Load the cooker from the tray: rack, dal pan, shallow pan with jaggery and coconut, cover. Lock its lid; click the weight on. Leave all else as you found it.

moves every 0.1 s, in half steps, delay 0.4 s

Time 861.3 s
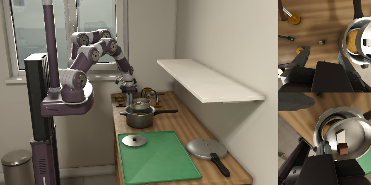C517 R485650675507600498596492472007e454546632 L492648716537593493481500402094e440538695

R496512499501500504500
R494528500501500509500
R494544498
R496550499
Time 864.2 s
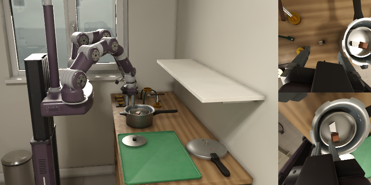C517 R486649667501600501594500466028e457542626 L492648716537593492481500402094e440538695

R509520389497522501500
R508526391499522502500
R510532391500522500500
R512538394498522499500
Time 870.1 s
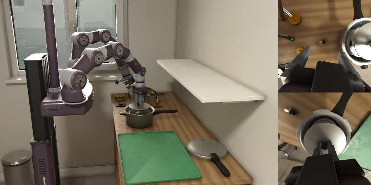C517 R501651671500600500570500428023e465552628 L492648716537593493481500402094e439538695

R497518497
R499512497
R499508497
R499506497
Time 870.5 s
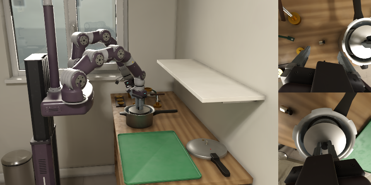C517 R500658671500600500569500428023e466556629 L492648716537593493481500402094e439538695

R499502497
hold
hold
R499502497500500500513
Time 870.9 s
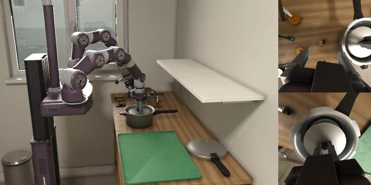C517 R500660671500600500569500428023e466558630 L492648716537593493481500402094e439538695

hold
hold
hold
R497486497
R497466497
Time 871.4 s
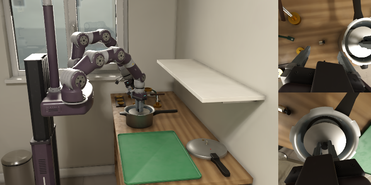C517 R500661671500600500569500428036e466559630 L492648716537593493481500402094e440538695

R506452483501504496500
R521448459503508492500
R538462433504514489500
R547482415505518487500
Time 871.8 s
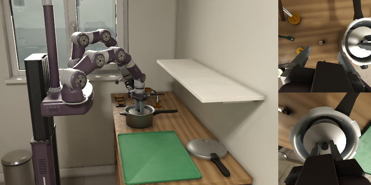C517 R500660671500600500569500428036e466558630 L492648716537593493481500402094e439538695

R551498408506520483500
R554502406506520483500
R554502406506520483500
R552504404506520483500
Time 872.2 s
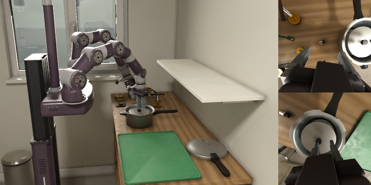C517 R506651662506600503564498423036e467546621 L492648716537593493481500402094e440538695

R552506404506520483500
R554506405506520483500
R554506405506520483500
R554508405506522483500
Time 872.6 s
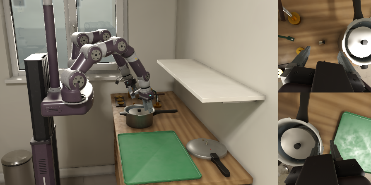C517 R517651645517598506553496415036e470542613 L492648716537593493481500402094e440538695

R555508403507522481500
R555506403507520481500
R555506403506520483500
R557508403506520483500
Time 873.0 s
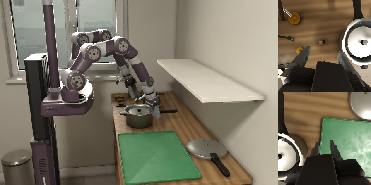C517 R528653626529595507540495408036e475542602 L492648716537593493481500402094e439538695

R560508407507520481500
R563508410507520481500
R574508420505518479500
R587510433504514476500
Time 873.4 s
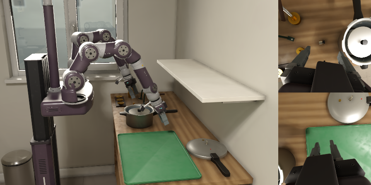C517 R542655604542590507523496403036e477547587 L492648716537593493481500402094e439538695

R597512453503510473500
R607512474504508472500
R606512488501504473500
R602508498500502475500
